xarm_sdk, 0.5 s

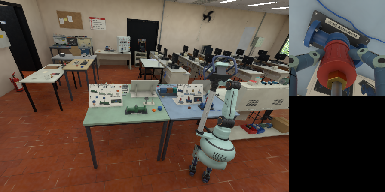R 429 133 993, 0 0 -100, -48 88 0, 48, tips 0 -32 146, 27 16 146, -28 17 146. Base. Camera -1293 456 1823, 82 29 -49, 37 -93 7
arm.set_servo_cartesian([428.8, 133.3, 992.8, -179.9, -0.3, -151.1])
arm.set_gripper_position(288)
arm.move_thumb(0.0, -31.8, 146.1)
arm.move_index(27.4, 15.7, 145.9)
arm.move_middle(-28.1, 17.0, 146.2)
base.move(0.0, 0.0, 0.0)

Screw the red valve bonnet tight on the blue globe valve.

arm.set_servo_cartesian([429.2, 133.4, 992.6, -179.9, -0.2, -214.7])
arm.set_gripper_position(200)
arm.move_thumb(0.0, -12.2, 139.0)
arm.move_index(4.5, 3.7, 135.9)
arm.move_middle(-4.5, 2.0, 135.2)
